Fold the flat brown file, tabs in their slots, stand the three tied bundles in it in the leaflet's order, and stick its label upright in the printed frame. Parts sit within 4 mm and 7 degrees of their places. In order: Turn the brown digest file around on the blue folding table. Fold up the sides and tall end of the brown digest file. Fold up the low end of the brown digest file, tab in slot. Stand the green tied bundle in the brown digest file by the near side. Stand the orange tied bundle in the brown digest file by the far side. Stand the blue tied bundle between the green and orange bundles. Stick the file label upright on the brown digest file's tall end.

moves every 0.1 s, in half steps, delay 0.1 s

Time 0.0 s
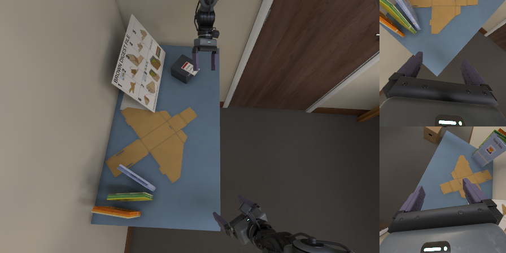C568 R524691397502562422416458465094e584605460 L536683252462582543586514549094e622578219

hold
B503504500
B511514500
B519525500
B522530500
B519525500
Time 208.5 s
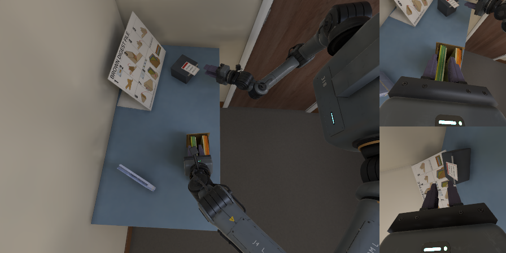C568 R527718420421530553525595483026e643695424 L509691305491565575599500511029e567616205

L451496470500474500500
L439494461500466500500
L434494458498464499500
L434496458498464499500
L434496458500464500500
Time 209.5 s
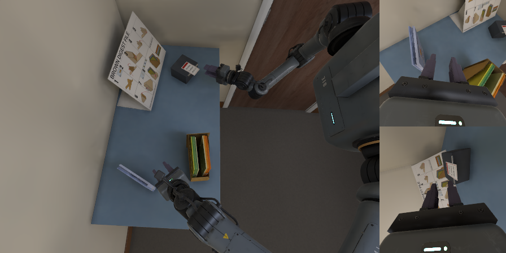C568 R527718420421530553525595483026e643695424 L474689283449566554572499569035e568618204

L445496461497468501500
L452494468497472501500
L462496475500478500500
L473498481500484500500
L487500489
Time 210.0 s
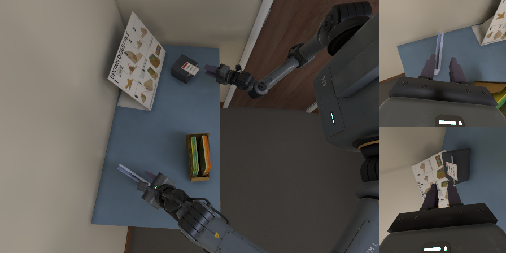C568 R527718420421530553525595483026e643695424 L462688275437567540553500585035e565617207

L494500498500496500500
hold
hold
hold
L489506507
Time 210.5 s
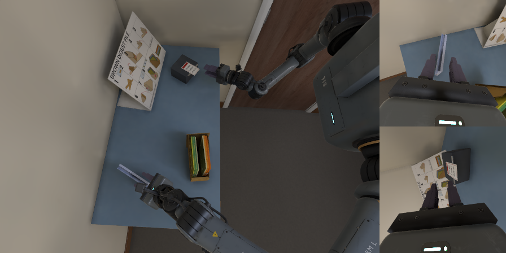C568 R527718420421530553525595483026e643695424 L461688275437567539552500585035e564617207

L477514514
L468520521
L464522522
L464522520
L469524517
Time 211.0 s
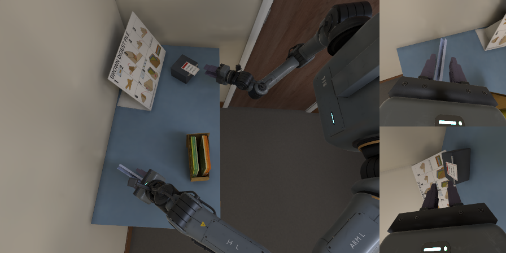C568 R527718420421530553525595483026e643695424 L452694280437567539552499585035e557621215

L476524515
L482524511
L487522508
L489516507
L493510502
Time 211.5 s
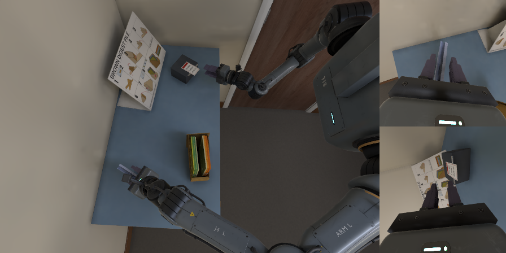C568 R527718420421530553525595483026e643695424 L448699283437567539552499585035e553624221

hold
L500500500
L500500500500500500464
hold
hold
hold
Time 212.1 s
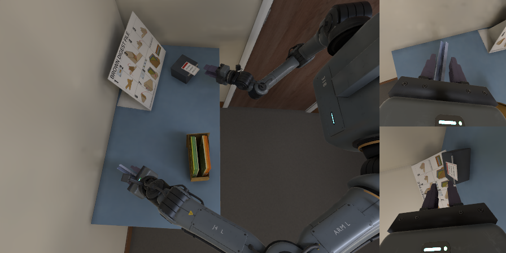C568 R527718420421530553525595483026e643695424 L447700283437567539552499585022e553625222

hold
hold
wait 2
L505484497
L513468494
L526448485499502502500
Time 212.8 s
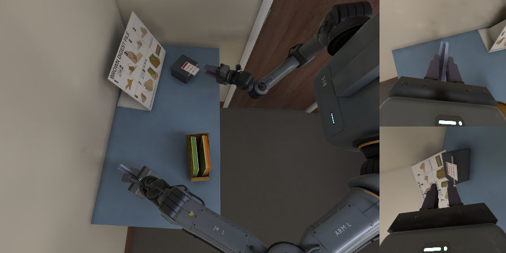C568 R528718420421531553525595483026e643695424 L449697283437567539552500585021e554623220

L544442474499506502500
L567446467500514500500
Re499500502 L584456462500524500500e566472431
L593464460502532501500e574476433
L594468463502534501500
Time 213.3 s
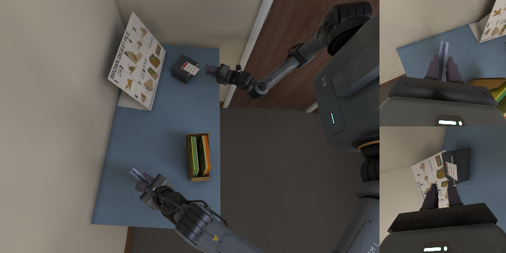C568 R528718420421531553525595483026e643695424 L468684273445567549566500575021e569615203

L593474465502536501500
L593476467501536503500
L589478470499536502500
L588480474500536500500
L585482479502536501500
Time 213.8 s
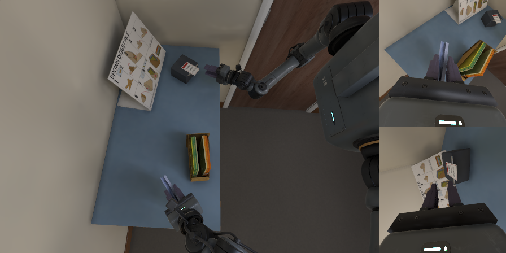C568 R527718420421531553525595483026e643695424 L496678264466567565588500547021e588614191

L582486480502538501500
L580492486500538500500
L574494492502536501500
L565496502502532501500
L551498510500528500500
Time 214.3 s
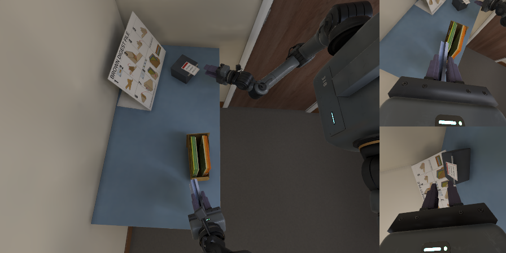C568 R528718420421531553525595483026e643695424 L515677261486567573598500519021e597615187

L533498521500522500500
L517498524500512500500
L508498515
L501498503502502501500
hold
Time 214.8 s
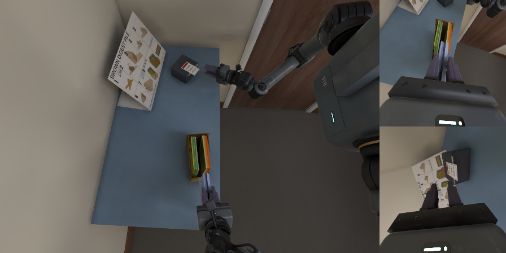C568 R528718420421531553525595483026e643695424 L520677266494567574600500508021e595614188

hold
hold
L498498514
L497498530
L496498545e481490507
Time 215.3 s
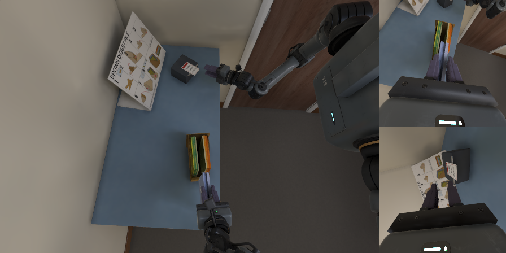C568 R528718420421531553525595483026e643695424 L519677269494567574600500508021e594614189

L495500555
L492498571
L491498585
L491498594
L491498594
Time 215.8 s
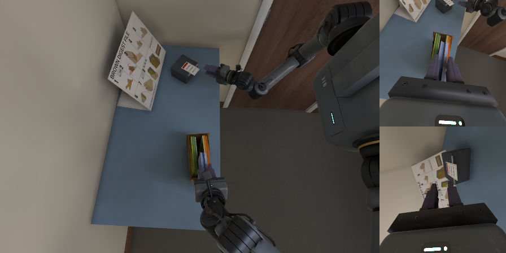C568 R528718420421530554525595483026e643695424 L518678290494567574600500508021e582613194

L493500582e448490532
L495502568
L495512547
L497524530
L498536514
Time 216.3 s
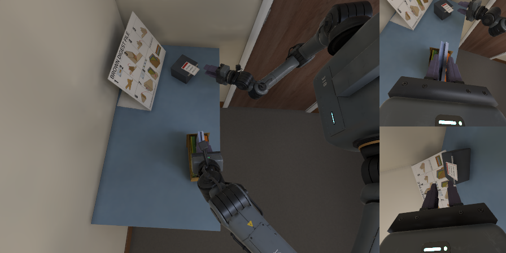C568 R527718420421530554525595483026e643695424 L516681307494567574600500508021e571613202

L499548504
L500554500
L501550498
L501536498
L499522497
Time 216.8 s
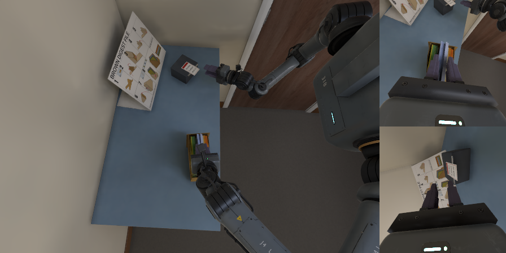C568 R528718420421531553525595483026e643695424 L516694308494567574600500508021e568618204

L498514499
L500510500500500500510
L500504500500500500508
hold
hold
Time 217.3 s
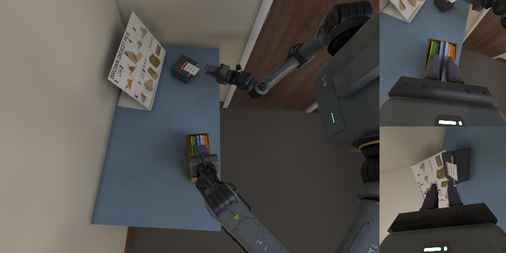C568 R527718420421531553525595483026e643695424 L516697308494567574600500508029e568619204

hold
hold
hold
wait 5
R499518504503500505500 L500502500
R496538507507500511500 L500504500
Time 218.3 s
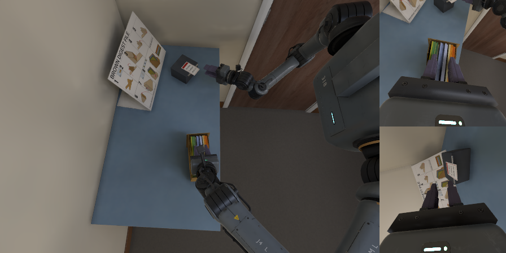C568 R527719421421529554524596484026e643695424 L516697308494567574600500508029e568619204

R495548509512500516500 L500504500
R495550509513500519500 L500504500
R493546510510500516500 L501506498
R490536511507500511500 L503508499
R483522513504500506500
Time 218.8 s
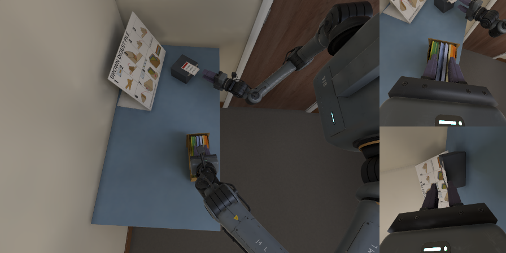C568 R525732423418512556510599493026e640697420 L516697308494566575600500508029e568620204

R478510516 L502508501498500499500
R472504521
R470504522500500500500
R473502519
R481502513
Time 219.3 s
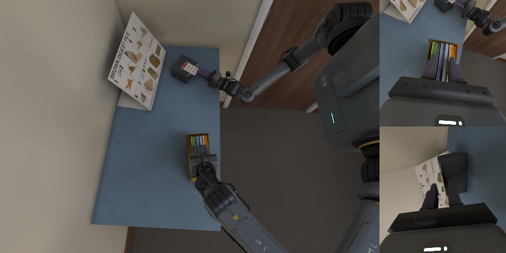C568 R517734429418510556508599494026e635697420 L516697308494566575600500508029e567620204

R491502508
hold
R502500501
R500500500500500500474
hold
hold
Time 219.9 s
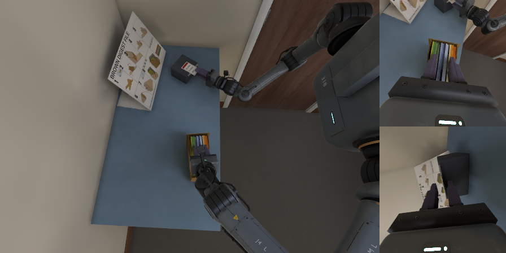C568 R516734430418510556508599494026e634697420 L516697308494566575600500508029e568620204

hold
L504508499
hold
hold
hold
R504490499500496500500
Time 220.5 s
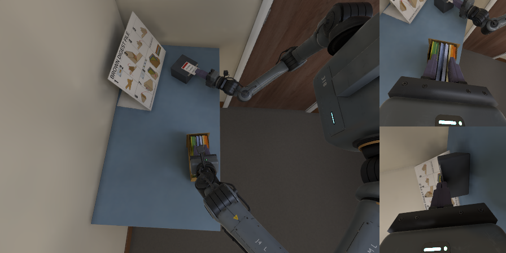C568 R516734430418510556508600494000e634697420 L516697308494566575600500508029e568620204

R505478497500494500500
R506468496502492501500
R503462497501492503500
R499452491501492503500
R495446484501492503500
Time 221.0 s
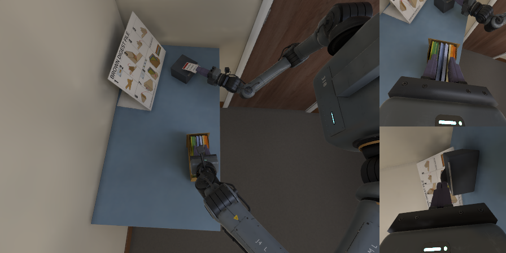C568 R517726429414509551508600495000e637694427 L516697308494566575600500508029e568620204

R492448480501492503500
R493456477501492503500
R498470468501484503500
R501484456501472503500
R505490453501466503500
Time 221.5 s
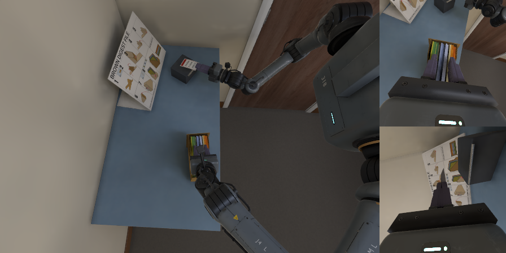C568 R515714421409507540506600497000e639691434 L516697308494566575600500508029e568620204

R505490451501464503500
R505490451501464503500
R505490451499464502500
R506490449499464504500
R505490451501464504500
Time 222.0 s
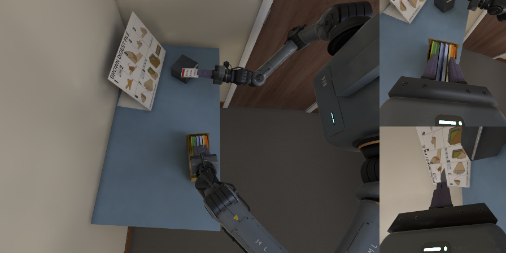C568 R516711406400504504504600500000e640682446 L516697308494566575600500508029e568620204

R503490451501464503500e485466541
R503488451499464502500e481466538
R505488451499466502500e481470532
R507490452499466502500
R505490451499464502500
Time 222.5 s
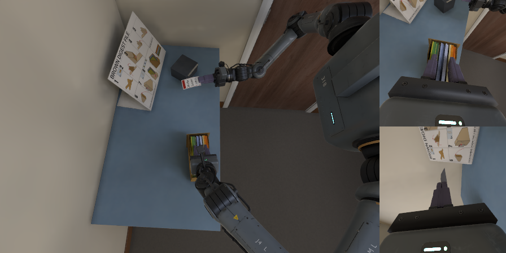C568 R517708393403502475501600500000e636673455 L516697308494566575600500508029e568620204

R505490453499464502500
R505490453499464504500
R505492453499464504500
R505492453499466502500
R504490455497466501500
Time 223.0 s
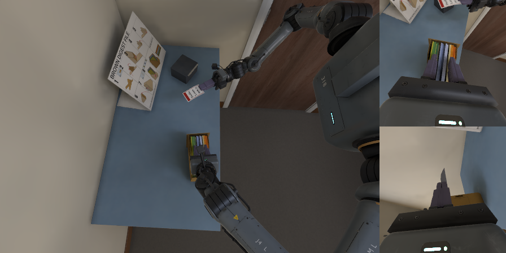C568 R518706380417498444499600499000e629669459 L516697308494566575600500508029e568620204

R503492457497464501500
R505494458497464501500
R505494458497466503500
R505494458497466503500
R505494459497464501500
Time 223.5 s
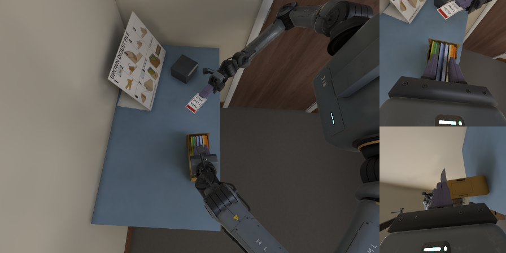C568 R519704368440495420497600496000e619669458 L516697308494566575600500508029e568620204

R501496465497464501500
R500500468497466503500
R498502468495466503500
R495506471493466502500
R490508474493466502500
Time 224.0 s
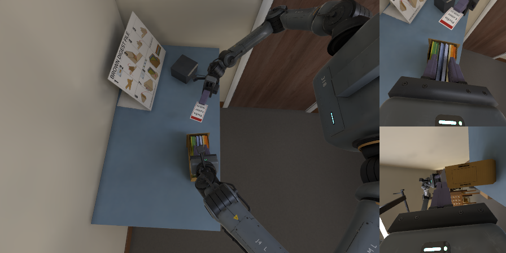C568 R519703358470490405497600491000e604671452 L516697308494566575600500508029e568620204

R486510472491466501500
R483510474491466501500
R485510476491470501500
R485508481494476500500
R488508484496482499500
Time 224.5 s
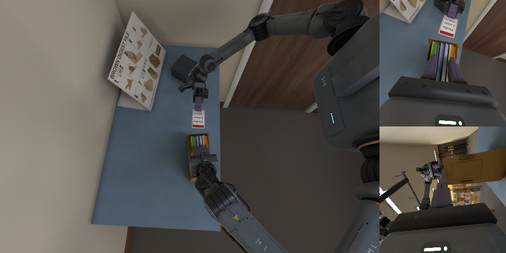C568 R514706351502481402500598481000e582669438 L516697308494566575600500508029e568620204

R491506489496486499500
hold
hold
hold
hold
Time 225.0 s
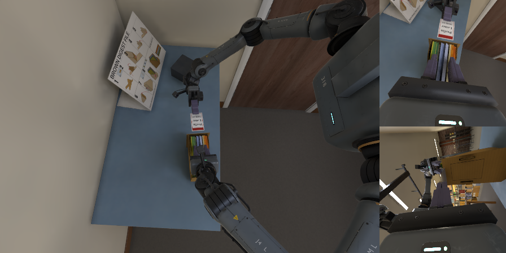C568 R513707350508479402502598479000e577668433 L516697308494566575600500508029e568620204

hold
R501506492496500501500
R501512484492500499500
R501516477492502499500
R500516479492502499500
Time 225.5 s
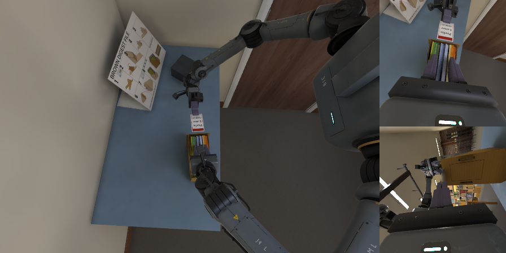C568 R513709346507475404502597475000e576671429 L516697308494566575600500508029e568620204

R501520484498500499500
R502522486506500500500
R500524487512500502500
R502528488515500500500
R503528484516500501500
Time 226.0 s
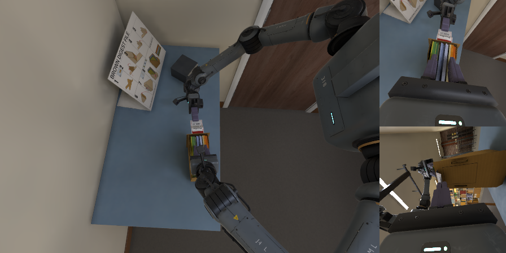C568 R513715343507479403501598479000e575672425 L516697308494566575600500508029e568620204

R504528482516500501500
R502530480518500502500
R503532478520500502500
R503526478516500501500
R502518480513500500500
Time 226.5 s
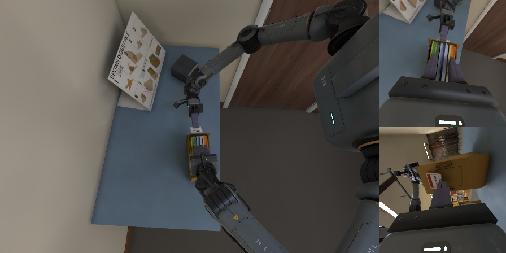C568 R513723337507496400500600496000e572670424 L516697308494566575600500508029e568620204

R502512480510500501500
R502508480508500501500
R503506484
R502504488502500501500
R502502494502500501500
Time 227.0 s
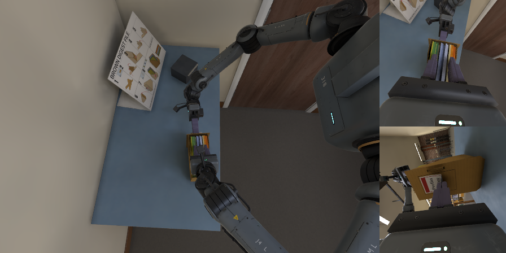C568 R514725332507503400500600503000e571670423 L516697308494566575600500508029e568620204

hold
hold
hold
hold
R500502500
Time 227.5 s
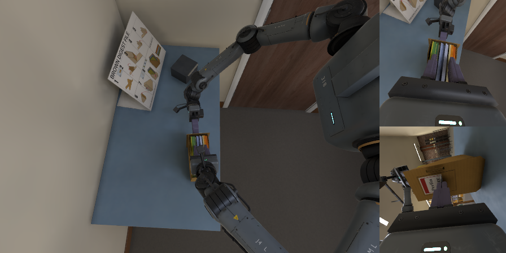C568 R514725332507503400500600503000e571669423 L516697308494566575600500508029e568620204

R500504500
R501504496
R501502496
R502502492
R501502490
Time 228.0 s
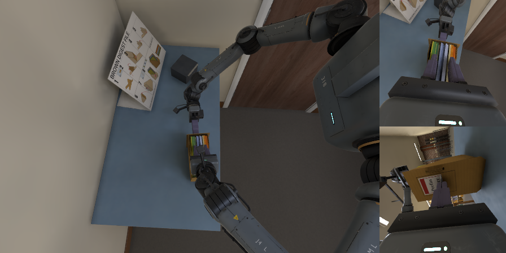C568 R514726331507503400500600503000e571670422 L516697308494566575600500508029e568620204

R502502488
R503502484
hold
hold
hold
hold
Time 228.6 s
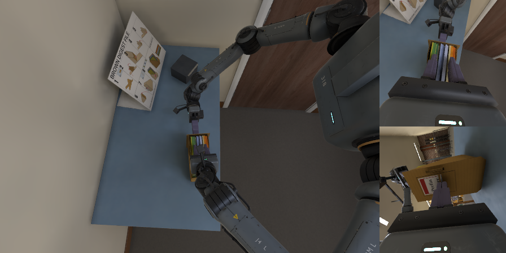C568 R514726330508503400500600503000e571670422 L516697308494566575600500508029e568620204

R503502490
R502502494500502500540
R501502496500500500540
R501502496502500501540
R501502496502500501540
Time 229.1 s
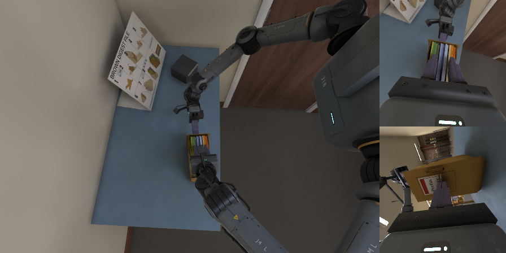C568 R514726330508503400499600503000e571670422 L516697308494566575600500508029e568620204

R501502496500500500540
R501500496500500500537
hold
hold
hold
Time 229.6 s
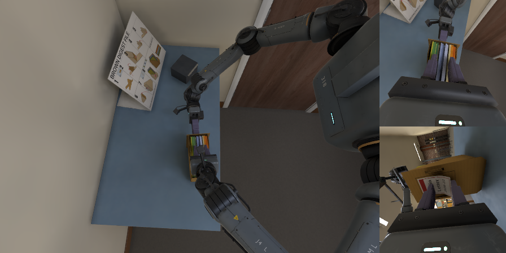C568 R514726330508504400499600503045e571670422 L516697308494566575600500508029e568620204

hold
R502502501500500500506
R501502504
R502502507500500500506
R501502509
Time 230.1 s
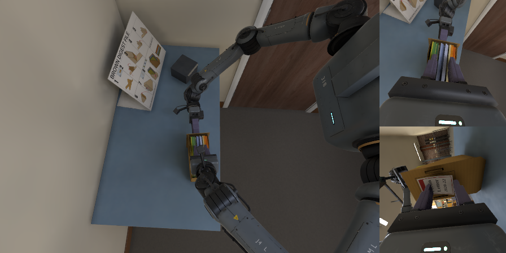C568 R514726330508503400499600503057e571670422 L516697308494566575600500508029e568620204

R500502513
R499500516503500499500
R500496521504500499500
R500494521504500501500
R500496519504500501500
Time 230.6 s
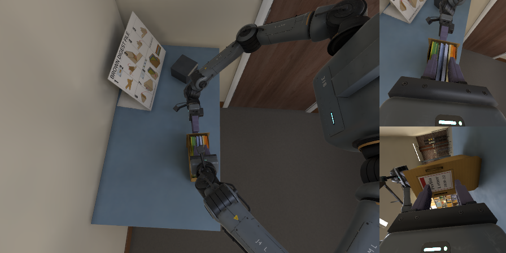C568 R514726335507506400499600505058e572668425 L516697308494566575600500508029e568620204

R501498511
hold
R500500500
hold
hold
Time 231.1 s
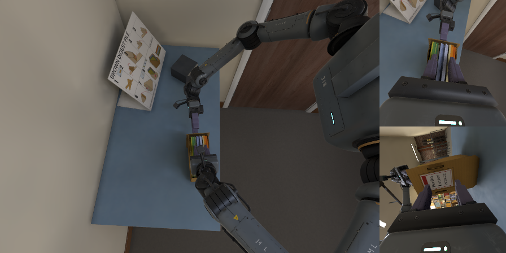C568 R513725337507507401499600507058e572667427 L516697308494566575600500508029e568620204

hold
R503490499504500499481
R503482497508500501462
R503478499512500502500
R503478497515500500460
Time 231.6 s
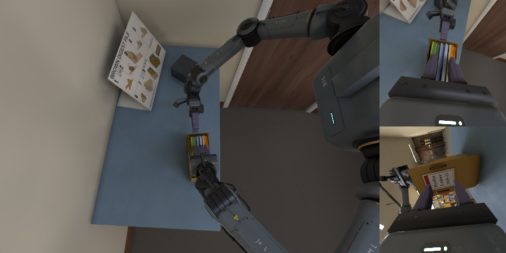C568 R514722336507513401499599512038e572664431 L516697308494566575600500508029e568620204

R502478492515500500462
R503480490512500502500
R504484487510500501500
R504490482508500501500
R502492480506500500500
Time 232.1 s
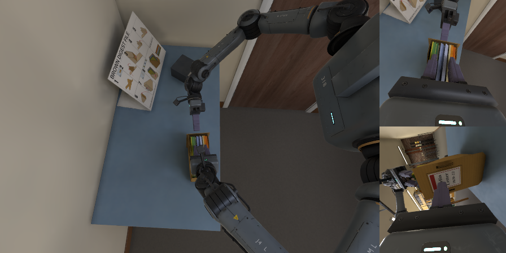C568 R514717333507524403498597523000e571660434 L516697308494566575600500508029e568620204

R504494476504500499500
R504496474
R504500474502500501500
R503504478
R501504484
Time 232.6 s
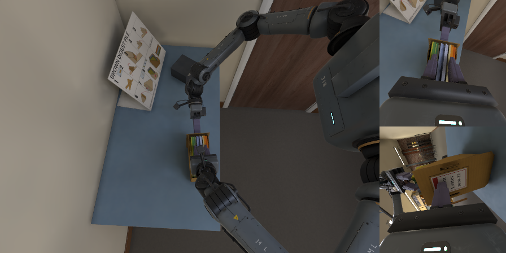C568 R515716326507526404498597526000e569660432 L516697308494566575600500508029e568620204

R502506492
R501510496
R501516496
R503522497
R503526497
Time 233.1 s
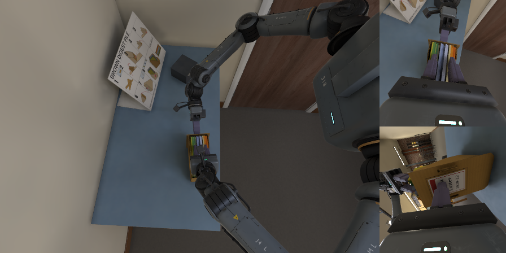C568 R515719326507526404498597526000e569661430 L516697308494566575600500508029e568620204

R503532497
R501534496
R501536496
R501536496
R504536495
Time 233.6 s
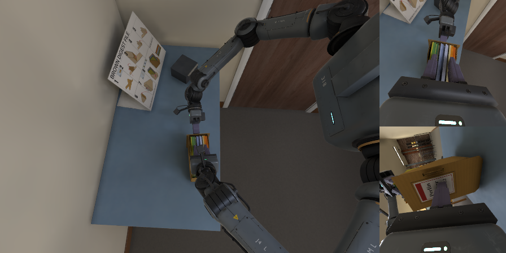C568 R515728326507526404498597526000e569664426 L516697308494566575600500508029e568620204

R504532495
R504528495
R501522496
R501518496
R501512496
